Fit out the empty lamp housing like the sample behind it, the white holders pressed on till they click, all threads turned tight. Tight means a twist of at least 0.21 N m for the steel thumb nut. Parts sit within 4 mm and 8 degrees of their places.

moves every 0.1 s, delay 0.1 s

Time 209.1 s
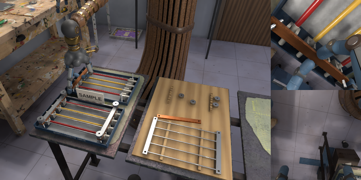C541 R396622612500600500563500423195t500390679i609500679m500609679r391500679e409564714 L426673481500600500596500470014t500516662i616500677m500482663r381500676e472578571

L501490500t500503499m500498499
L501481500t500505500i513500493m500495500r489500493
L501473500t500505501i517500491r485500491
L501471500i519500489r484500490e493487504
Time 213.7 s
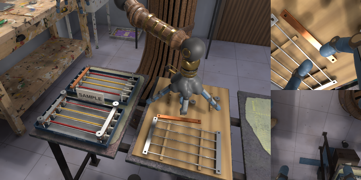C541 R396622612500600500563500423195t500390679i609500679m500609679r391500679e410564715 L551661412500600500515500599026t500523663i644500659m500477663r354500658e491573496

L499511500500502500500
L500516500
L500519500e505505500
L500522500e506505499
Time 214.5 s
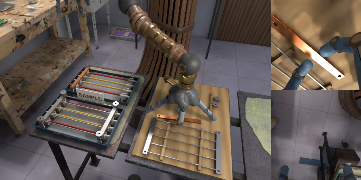C541 R396622612500600500563500423195t500390679i609500679m500609679r391500679e410564715 L551677412500600501517499599026t500523663i644500659m500477663r354500658e496578496

L501508501
L501508502m500498501
L501509502m500497502
Lm500496503
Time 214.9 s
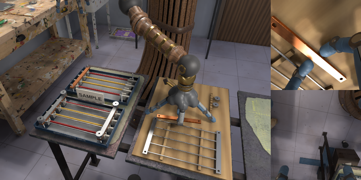C541 R396622612500600500563500423195t500390679i609500679m500609679r391500679e410564715 L550678411500600498517502599023t500523663i644500659m500480660r354500658e496579496

L502508503
L502508504503501500500m501495505
L502508504m501494505
L502508504m501494506
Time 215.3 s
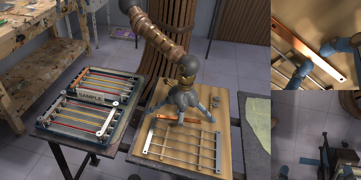C541 R396623612500600500563500423195t500390679i609500679m500609679r391500679e409564714 L550678412500600497518503598024t500523663i644500659m500479661r354500658e496580497

L502508505
L502508507
L503508510m501496505
L503509510
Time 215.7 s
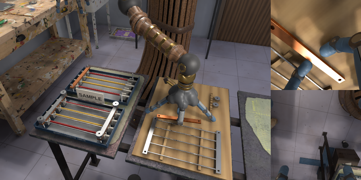C541 R396622612500600500563500423195t500390679i609500679m500609679r391500679e409564714 L551678413500600497518503598028t500523663i644500659m500475664r354500658e496580498

L502509509m501500502
L502509507m501502501
Lm501502500
L501505501m500501501
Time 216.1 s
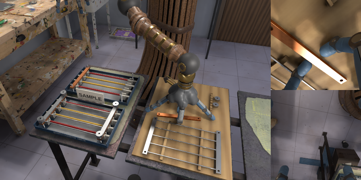C541 R396622612500600500563500423195t500390679i609500679m500609679r391500679e409564714 L551679416500600498518502598027t500523663i644500659m501476664r354500658e495581500

L501504500
L501504499
L501504498
L501504498t500496501i502500498m500505501
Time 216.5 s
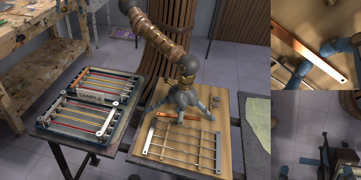C541 R396622612500600500563500423195t500390679i609500679m500609679r391500679e409564715 L551679415500600500518500598024t500523662i644500659m501479663r354500658e496581499

hold
L501503499t500496501m499504501
Lt500496501i502500498m499499501
Lt500498499m499504498
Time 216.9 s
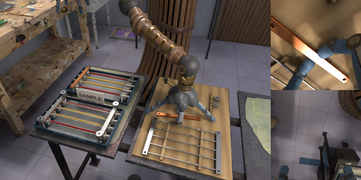C541 R396622612500600500563500423195t500390679i609500679m500609679r391500679e409564715 L551679414500600500518500598015t500518662i644500660m501483662r354500658e496581498

Lt500492493i499500501m500514489r503500503
Lt500486488i496500504m500524480r507500506
Lt500485488i492500506m500525479r508500507
Li491500507r508500506
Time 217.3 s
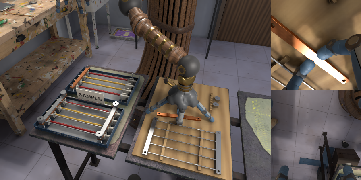C541 R396622612500600500563500423195t500390679i609500679m500609679r391500679e409564715 L551680414500600500518500598012t500516661i641500662m501484661r358500661e496581498

Lt500485488r508500506
Li492500506r508500506
Lr508500506
hold
L501500501
L501496501
L501488500
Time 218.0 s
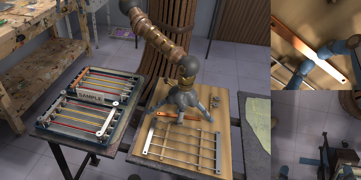C541 R396622612500600500563500423195t500390679i609500679m500609679r391500679e410564715 L551679414500600500518500598012t500516661i639500664m501485661r360500663e496581498

L501478500i492500506r508500506e492489497
L501470500i492500505r508500505
L501466501i494500504r508500505
L499465502500498500500
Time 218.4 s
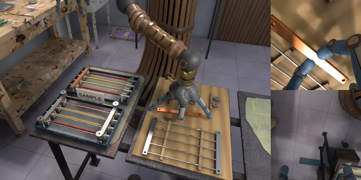C541 R396622612500600500563500423195t500390679i609500679m500609679r391500679e409564715 L551671414500600500518500598012t500516661i630500671m501485661r370500670e493577497

L496468504500496500500i497500501r505500503e488485501
L490475508500493500500i499500501e485485505
L484483514501489500500i498500501e482486511
L478490519501483500500e479487517
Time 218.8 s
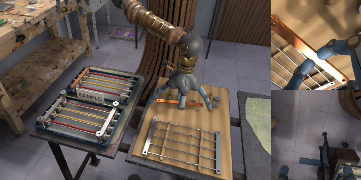C541 R396622612500600500563500423195t500390679i609500679m500609679r391500679e410564715 L548658416500600500512500599012t500516661i625500673m501485661r377500674e488571499

L472495523500479500500i501500499e476486523
L468499527500476500500i499500500r501500500e475486527
L465499528501475500500e475484529
L464499529501476500500i497500502r501500500e476482530
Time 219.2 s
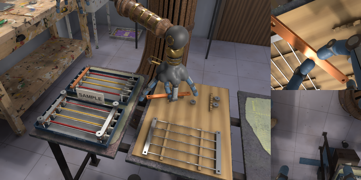C541 R396622612500600500563500423195t500390679i609500679m500609679r391500679e410564715 L536656426500600499481501598012t500516661i624500673m501485661r378500675e477565509

L465499529501476500500i496500502r503500501e477481530
L466500529500476500500e479481530
L465499528500476500500i499500500r504500502
L465499528501475500500i499500500r503500501
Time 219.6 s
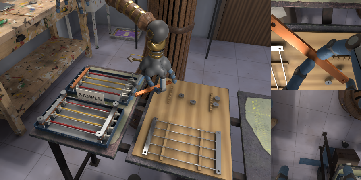C541 R396622612500600500563500423195t500390679i609500679m500609679r391500679e409564715 L520656438500600499446501584012t500516661i620500676m501485661r381500676e467557523

L465502529501475500500i498500501
L466504528500476501500e487480528
L467505527500476501500i497500501e489480525
L471506524501478500500e491482521
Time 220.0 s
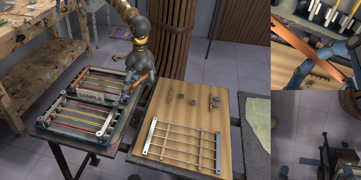C541 R396622612500600500563500423195t500390679i609500679m500609679r391500679e409564715 L504657451500600499419500559012t500516661i618500676m501485661r384500677e459549537

L476507520501482500500
L482506515500487500500
L489504510500491500500
L494502506501495501500
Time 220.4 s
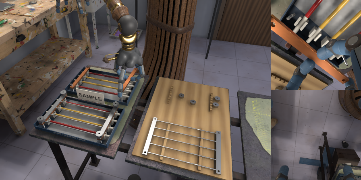C541 R396622612500600500563500423195t500390679i609500679m500609679r391500679e409564714 L493660459500600500406501534012t500516661i616500677m501485661r384500677e456543545

L498500502
hold
hold
hold
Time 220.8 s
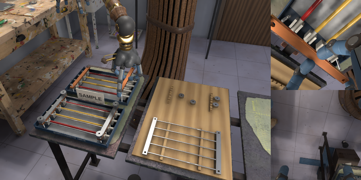C541 R396622612500600500563500423195t500390679i609500679m500609679r391500679e409564714 L491661461500600500404500529012t500516661i616500677m501485661r384500677e456542546

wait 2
L502498500
L503498499499500500500
L502499499
L501499500500500500500
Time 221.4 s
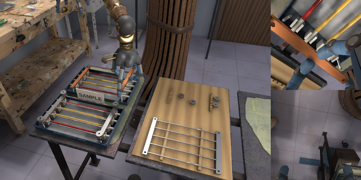C541 R396622612500600500563500423195t500390679i609500679m500609679r391500679e409564715 L491661461500600500404500529012t500516661i616500677m501485661r384500677e456542546

hold
L501499500
L502502501
L502504502
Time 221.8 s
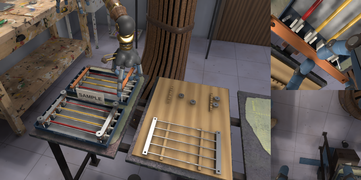C541 R396622612500600500563500423195t500390679i609500679m500609679r391500679e409564715 L491661461500600500404500529012t500516661i616500677m501485661r384500677e456542546

L501508502
L501511502500499501500
L501510502
L501507501
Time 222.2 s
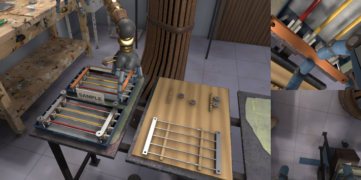C541 R396622612500600500563500423195t500390679i609500679m500609679r391500679e409564715 L491665462499600500404500529012t500516661i616500677m501485661r384500677e457544546

L501504500
L502502500
L501502500
L501503500
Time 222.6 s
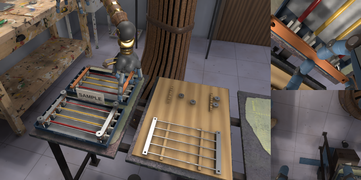C541 R396622612500600500563500423195t500390679i609500679m500609679r391500679e409564715 L491667462499600500404499529012t500516661i616500677m501485661r384500677e457546546

L501505500
L502507500
L502507500
L501506500e501502496
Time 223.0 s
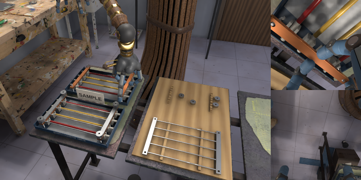C541 R396622612500600500563500423195t500390679i609500679m500609679r391500679e409564715 L491670462499600500404499529012t500516661i616500677m501485661r384500677e458548546

L501506500
L501505500
L502503500
L501501500
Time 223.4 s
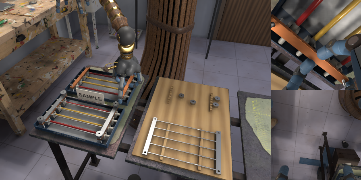C541 R396622612500600500563500423195t500390679i609500679m500609679r391500679e409564715 L491673462499600500404499529012t500516661i616500677m501485661r384500677e458549545

L501500500
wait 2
L501501500t500492494m499514490
Lt500499500m500501500
Lt500501500m500499500
L501500500t500502500m500498500
L501495500t500502500m500498500
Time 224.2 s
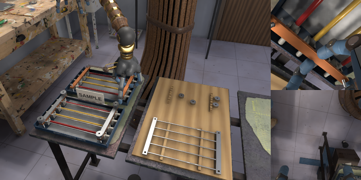C541 R396622612500600500563500423195t500390679i609500679m500609679r391500679e409564714 L491673462499600500404499529014t500517662i616500677m501483662r384500677e458549545

L502489500t500503500m500498500
L502480500t500504500i513500494m500495500r487500494
L502472500t500504501i517500491m500495501r480500489
L501468500i520500487r481500488
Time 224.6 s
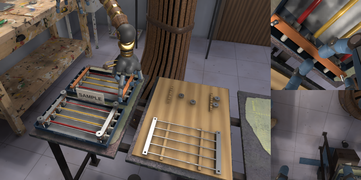C541 R396622612500600500563500423195t500390679i609500679m500609679r391500679e409564714 L491667462499600500404499529022t500522662i623500674m501480662r377500674e457545546

L501470500i517500488m499498501r485500489e495480502
L501478500i513500490r488500491e496483501
L501486500500500499500
L501493500i503500497r496500496
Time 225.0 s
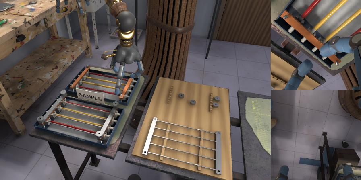C541 R396622612500600500563500423195t500390679i609500679m500609679r391500679e409564714 L491656462499600500404499529026t500523663i643500660m500477663r359500661e455539547

Li504500496
Lr498500498
hold
Lt500501501m500499501r497500498
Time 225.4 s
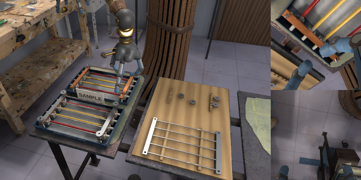C541 R396622612500600500563500423195t500390679i609500679m500609679r391500679e409564714 L491654462500600500404500529027t500523663i643500661m500477663r358500661e455538548

Lt500511508i499500500m500489508r503500502
Lt500532516i488500508m500463518r515500510
Lt500561517i479500513m500434517r526500515
Lt500570508i475500513m500431508r528500515
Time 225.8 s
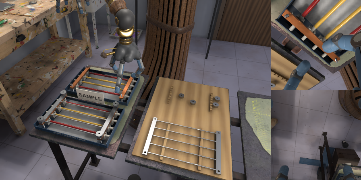C541 R396622612500600500563500423195t500390679i609500679m500609679r391500679e409564714 L491654462500600500404500529054t500537672i636500666m500463673r362500664e455538548

Lt500550499i483500506m500454498
Lt500525496i490500502m500475495
hold
hold
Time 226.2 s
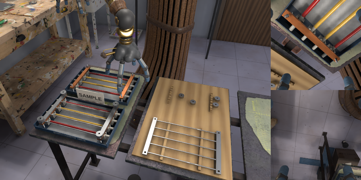C541 R396622612500600500563500423195t500390679i609500679m500609679r391500679e409564714 L491654462500600500404500529192t500607680i610500679m500396680r389500678e455538548

L504500497500501500500t500494500i498500500m500502500r504500501
L505500494500502500500t500487500i492500500m500509500r509500500
L507500493500503500500i489500500m500512500r512500500
L508500491500503500500t500492499i489500499m500511499r511500499
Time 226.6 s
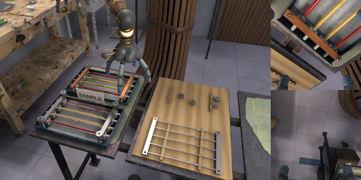C541 R396622612500600500563500423195t500390679i609500679m500609679r391500679e409564714 L492655461500600500405500530188t500602680i606500679m500395679r394500679e455538547

L510499488500502501500t500495500i489500500m500511500r511500500
L513499485500502501500t500496500i489500500m500511500r512500500
L516500481500504500500t500495500i488500500m500512500r512500500
L518500479500505500500t500494500i489500500m500511500r512500500
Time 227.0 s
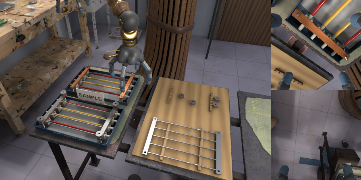C541 R396622612500600500563500423195t500390679i609500679m500609679r391500679e409564714 L496654456500600500406500534163t500593679i591500679m500410679r409500679e456541542

L519500476500506500500t500493500i489500500m500511500r512500500e507507474
L520500474500506500500t500492500i488500500m500512500r512500500e508506471
L522500473500506500500t500491500i488500500m500512500r512500500
L523499472500507500500t500491500i488500500m500512500r512500500
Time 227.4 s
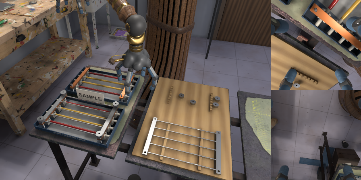C541 R396622612500600500563500423195t500390679i609500679m500609679r391500679e409564715 L504655444500600500410500543137t500583679i575500679m500426679r426500679e461545528

L523499471500508500500t500491500i488500500m500511500r512500500
L523499471499508501500t500491500i495500500m500505500r505500500
L524500471499509501500t500490500i495500500m500505500r505500500e515508470
L524500470500510500500t500488500e516506469
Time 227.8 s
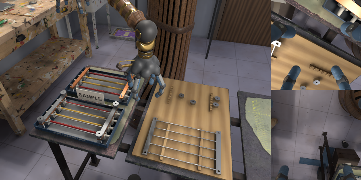C541 R396622612500600500563500423195t500390679i609500679m500609679r391500679e410564715 L514654432500600500416500554114t500571679i563500679m500437679r437500679e467549515

L523500471500511500500t500497499i494500499m500506499r506500499e517507471
L523500471499511500500t500489498i480500496m500520496r520500496e517507473
L523500471499511500500t500499500i499500500m500501500r501500500
L523500471499511500500t500498500i505500501m500494501r494500501
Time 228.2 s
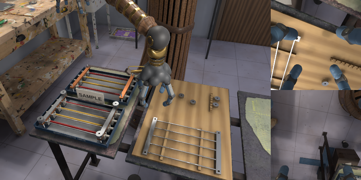C541 R396622612500600500563500423195t500390679i609500679m500609679r391500679e410564715 L523655420500600501425500566097t500562678i555500678m500446678r446500678e473551505

L523500471500509501500t500501501
L523501471500508501500
L523502470499507500500e523504473
L523503471499507500500e524503474
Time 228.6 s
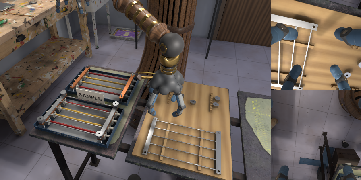C541 R396622612500600500563500423195t500390679i609500679m500609679r391500679e410564715 L534655406500600501436499577100t500560679i559500679m500440679r440500679e485555490

L522503473499507500500e525504475
L521505475499507500500e525505477
L519505476499506500500
L518505478499505500500
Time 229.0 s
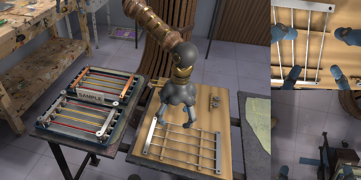C541 R396622612500600500563500423195t500390679i609500679m500609679r391500679e410564715 L542657395500600501444499583100t500560679i560500679m500440679r440500679e493556482

L516505481499504501500
L513505484499503501500
L510504488499502500500
L508503491499502500500
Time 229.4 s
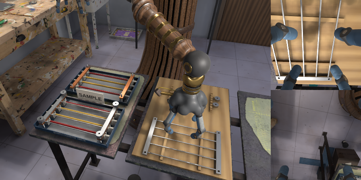C541 R396622612500600500563500423195t500390679i609500679m500609679r391500679e410564715 L549659387500600501449499586100t500560679i560500679m500440679r440500679e503558475

L506502493499502500500
L505501495499502500500
L503501498500502500500
hold
